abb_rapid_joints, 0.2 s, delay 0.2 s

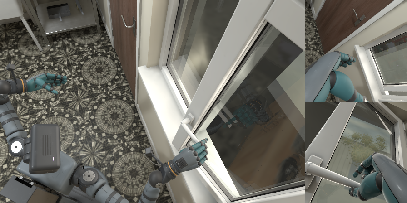R joints 73 105 -18 95 46 -38 47, 339 -575 1328, 87 -46 -17, 6 -26 96, 14, tips 10 23 125, 16 61 126, 6 44 74, -10 40 66, -21 39 59. L joints 109 56 -34 112 101 -91 132, 355 99 1225, 23 -95 -22, -86 -31 41, 96, tips 15 12 123, 21 -106 124, 4 -106 125, -13 -107 122, -28 -104 102. Torso joints 575. Camera -12 -455 2147, 46 13 -88, 41 -91 8
T_ROB_R: MoveAbsJ [72.8,104.9,-18.0,95.1,46.1,-38.2,46.6], vmax, fine, tool0;
T_ROB_R: g_MoveTo 14.2;
T_ROB_R: Set_thumb [10.3,23.1,125.4];
T_ROB_R: Set_index [15.8,61.2,125.6];
T_ROB_R: Set_middle [6.3,43.5,74.4];
T_ROB_R: Set_ring [-9.7,40.0,66.0];
T_ROB_R: Set_little [-21.4,39.2,59.5];
T_ROB_L: MoveAbsJ [109.2,55.7,-34.4,112.1,101.2,-90.6,132.3], vmax, fine, tool0;
T_ROB_L: g_MoveTo 96.0;
T_ROB_L: Set_thumb [15.0,12.0,123.1];
T_ROB_L: Set_index [21.1,-105.6,124.2];
T_ROB_L: Set_middle [4.0,-106.2,125.3];
T_ROB_L: Set_ring [-12.6,-106.9,121.5];
T_ROB_L: Set_little [-28.2,-104.4,102.2];
Set_torso [574.7];

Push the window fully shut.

T_ROB_R: MoveAbsJ [74.3,103.6,-21.4,96.2,40.0,-38.8,50.6], vmax, fine, tool0;
T_ROB_R: g_MoveTo 0.0;
T_ROB_R: Set_thumb [20.1,59.2,114.5];
T_ROB_R: Set_index [15.7,61.0,125.2];
T_ROB_R: Set_middle [6.2,43.5,74.6];
T_ROB_R: Set_ring [-9.8,40.0,66.0];
T_ROB_R: Set_little [-21.2,39.3,59.7];
T_ROB_L: MoveAbsJ [108.8,55.7,-34.5,112.3,101.1,-90.4,132.2], vmax, fine, tool0;
Set_torso [575.6];
